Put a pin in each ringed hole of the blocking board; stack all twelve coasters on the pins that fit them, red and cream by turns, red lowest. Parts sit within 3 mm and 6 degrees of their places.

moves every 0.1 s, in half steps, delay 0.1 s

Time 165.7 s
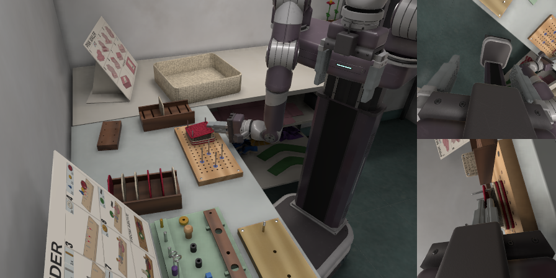C535 R497662504407514534513599495004e552585482 L566575402500600500431500572094e609483446

hold
R500498502500500500511
hold
hold
hold
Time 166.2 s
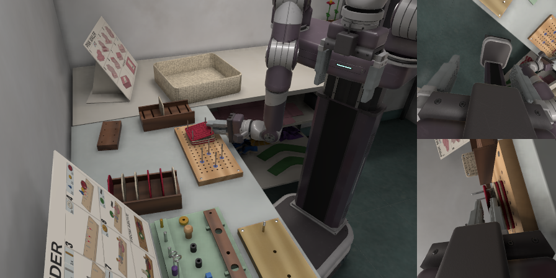C535 R497662504407514534513599495015e551585482 L566575402500600500431500572094e609483446

R505498503
R510498506
R521498511
R534496518
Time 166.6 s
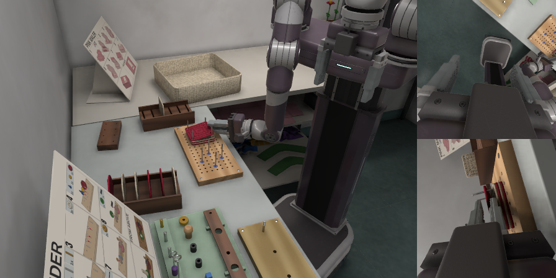C535 R498662504407514534513599495015e552585482 L566575402500600500431500572094e609483446

R535486518
R524470513
R508450508500500498505
R492432508502500493500
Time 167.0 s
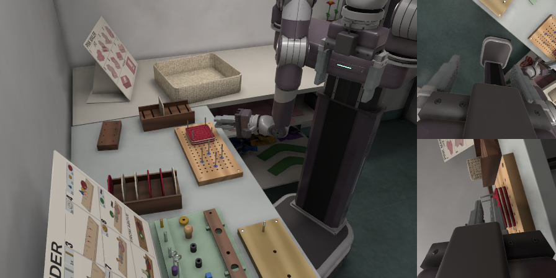C535 R504659507407515534513599495015e558582481 L567575403500600500431500572094e609483446

R476436512508500483500
R461454518512500474500
R452474523514498467500
R449488525514498465500
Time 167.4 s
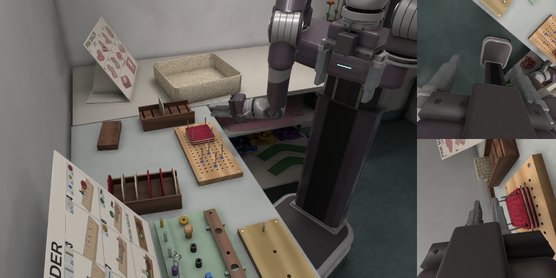C535 R498647509410526534528596500020e551566480 L566575402500600500431500572094e609483445

R450494523514498465500
R450496523516498465500
R452496523516498465500
R453496524514498465500
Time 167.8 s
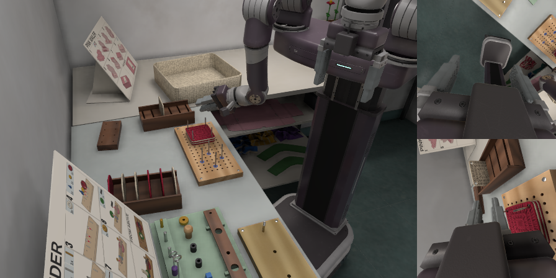C535 R488646514418544537551585511020e534553486 L566575403500600500431500572094e609483446

R453496524514498465500
R453494526513500464500
R455494524513500464500
R456494522514498465500
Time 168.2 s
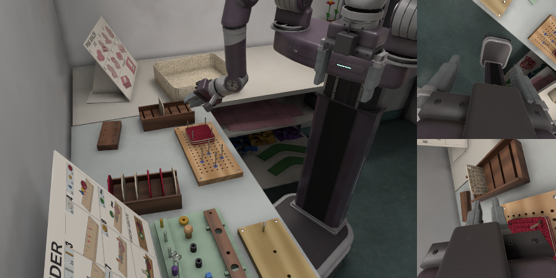C535 R479646519430558541569570519020e521543495 L566575403500600500431500572094e609483446

R456494523515498463500
R455492524513498464500
R455492524513498464500
R456492523514498465500
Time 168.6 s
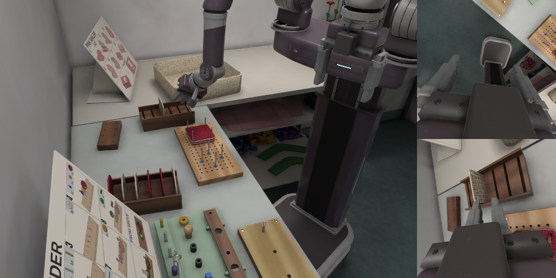C535 R469645524446570547584548526020e511536502 L566575403500600500431500572094e609483446

R456492523514498465500
R455490524515498463500
R455490524516496465500
R458490523514496465500
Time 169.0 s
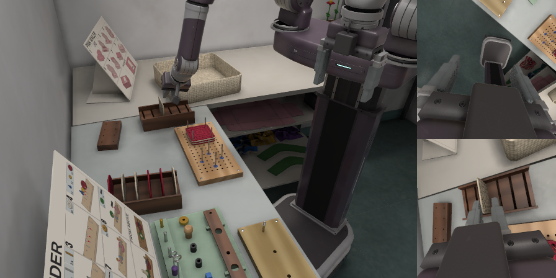C535 R458643530467576556593519530020e502534507 L566575403500600500431500572094e609483446

R468492519510498473500
R482494511506498482500
R493496506504498491500
hold
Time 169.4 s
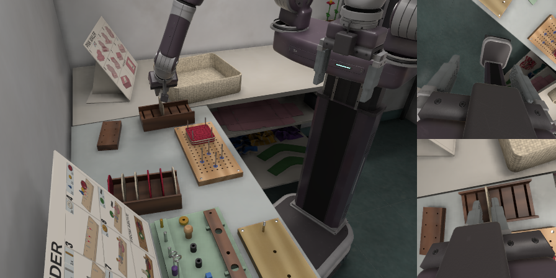C535 R452642533479577560595500532020e497537509 L566575403500600500431500572094e609483446

hold
hold
R502498500
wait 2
R504498499
hold
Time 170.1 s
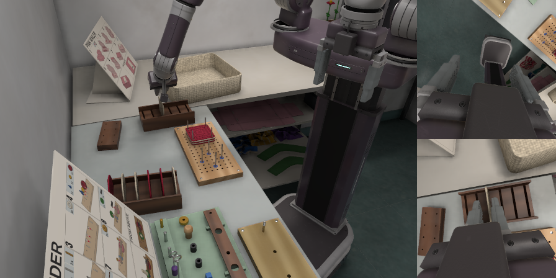C535 R452642533480577561595499533020e497538509 L566575403500600500431500572094e609483446

hold
hold
R500502502
R501508504
R500522508
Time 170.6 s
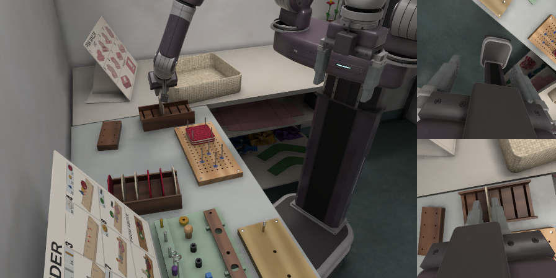C535 R452642533480577561595499533020e497538509 L566575403500600500431500572094e609483446

R499536511
R497546513
R497544513500502502500
R499530511
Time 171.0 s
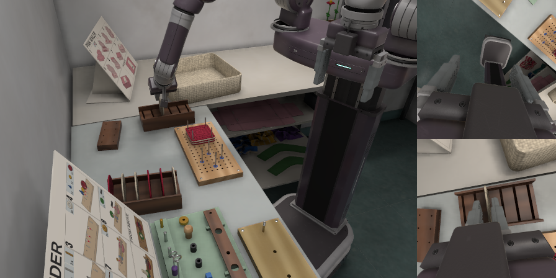C535 R451649535480577561595499532020e495544510 L566575403500600500431500572094e609483446

R500514506
hold
hold
hold
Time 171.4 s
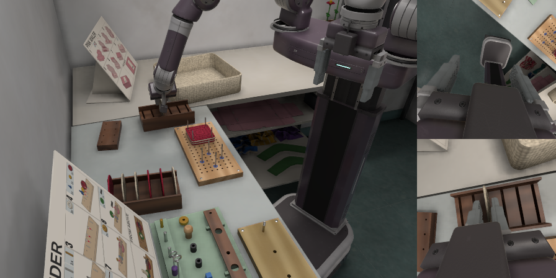C535 R451654536480577561595500532020e494549511 L566575403500600500431500572094e609483446

R502498500500498500480
hold
hold
hold
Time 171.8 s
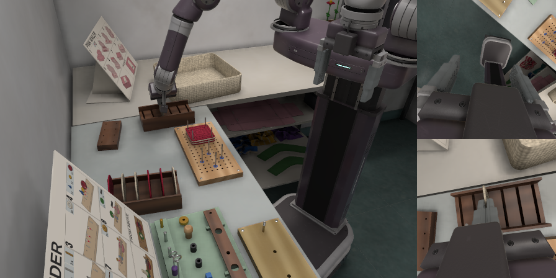C535 R451654536479577561595500532004e494549511 L566575403500600500431500572094e609483446

hold
R502490501
R502476501
R502448501
R504422499
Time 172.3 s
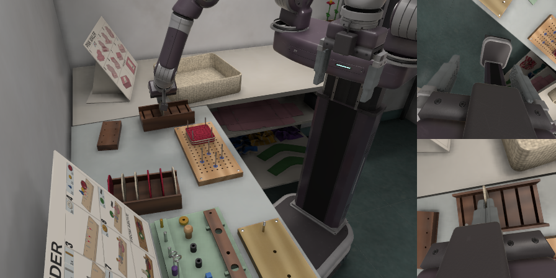C535 R451651536479577561595500533004e494547511 L566575403500600500431500572094e609483446

R504412499500502500500
R508420498499502502500
R515450494497502511500
R525482485495502520500
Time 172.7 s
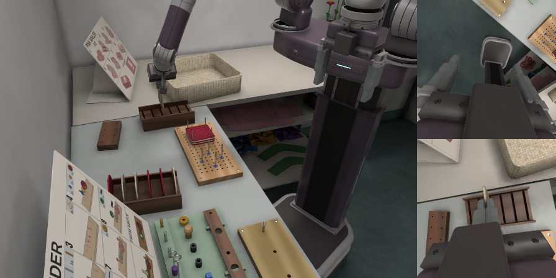C535 R451635536478577560595502532004e497532512 L566575403500600500431500572094e609483446

R534504479491502529500
R541512475488500534500
R544516472487500536500
R544516472487502536500
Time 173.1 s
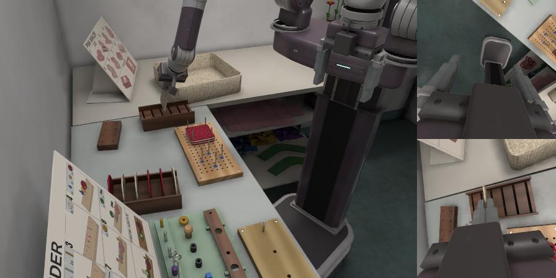C535 R458636531462575555592524531004e503528509 L566575403500600500431500572094e609483446

R541516473487502538500
R541516473487502538500
R541514473487500538500
R541514473487500538500
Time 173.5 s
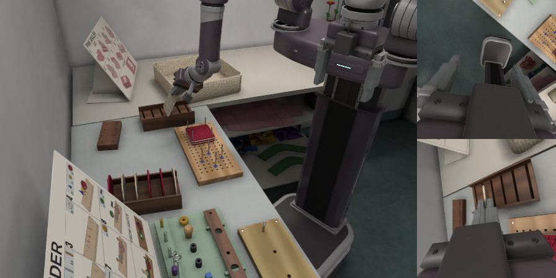C535 R466640525443566548582550527004e510532503 L566575403500600500431500572094e609483446

R541512473487500538500
R543514473485502539500
R543512473485500537500
R543512473487500536500
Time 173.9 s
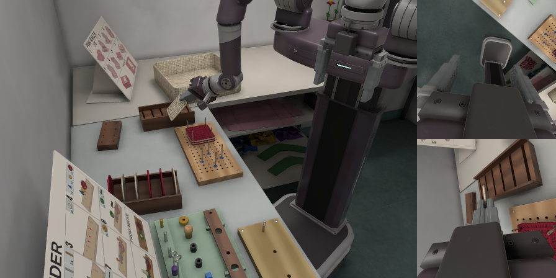C535 R475643519427553542565573521004e518542496 L566575403500600500431500572094e609483446

R543512475487500538500
R543512475487500538500
R545512474487500536500
R544512472487500536500
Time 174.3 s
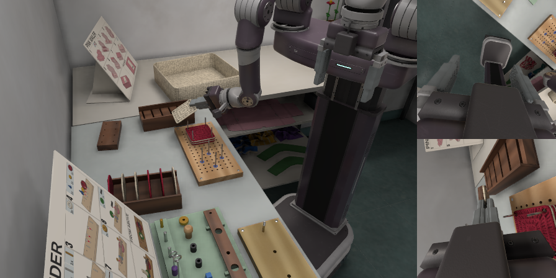C535 R483645513415536538543589513004e529555487 L566575403500600500431500572094e609483446

R545512474487500538500
R543512475487500536500
R541514475488500534500
R538518478489500532500
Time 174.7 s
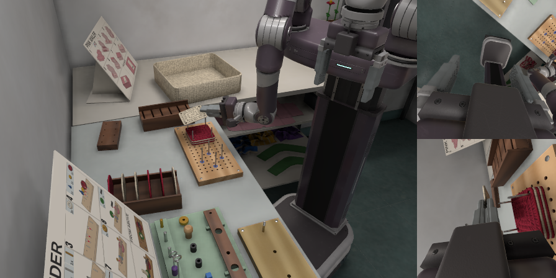C535 R492648507408515536518598504004e543569481 L566575402500600500431500572094e609483446

R529520484491500523500
R516520492495500512500
R506512499497500505500
hold
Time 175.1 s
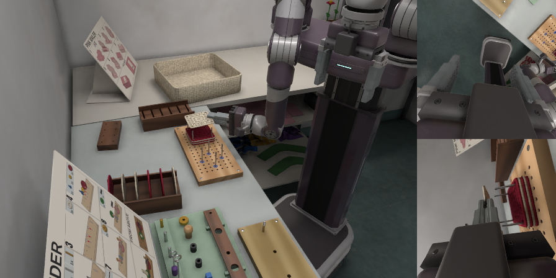C535 R498652504407504535503600499004e552581480 L566575402500600500431500572094e609483446

hold
hold
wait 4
R500502502
R500504502500500498500
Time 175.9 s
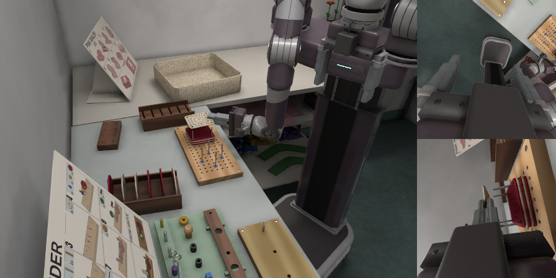C535 R497652504406503535503600499004e552582480 L566575402500600500431500572094e609483446

R500506502498500499500
R500508502498500499500
R500514502498500499500
R500518502
